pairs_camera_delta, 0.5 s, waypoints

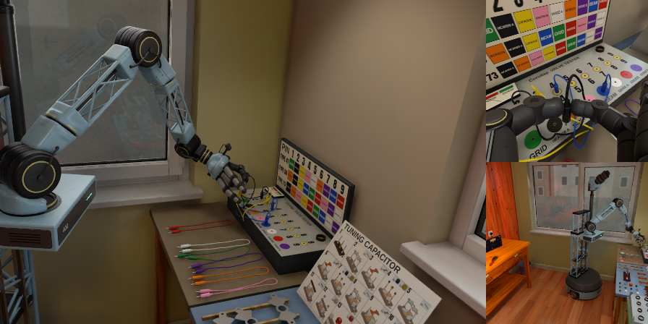R 14 82 1698, 84 54 1, -25 42 -87, 6, tips 0 -16 156, 30 108 170, 0 14 158, -30 95 176. Base. Camera 1631, 8 -93 -35

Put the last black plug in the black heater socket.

position x=+27 y=+26 z=+38 rotation rx=-8.6 ry=+5.8 rz=-7.3 grip=-6 thumb thumb_x=+0 thumb_y=+10 thumb_z=-5 index index_x=+0 index_y=+1 index_z=+0 middle middle_x=+0 middle_y=-18 middle_z=-10 ring ring_x=+0 ring_y=+0 ring_z=+0
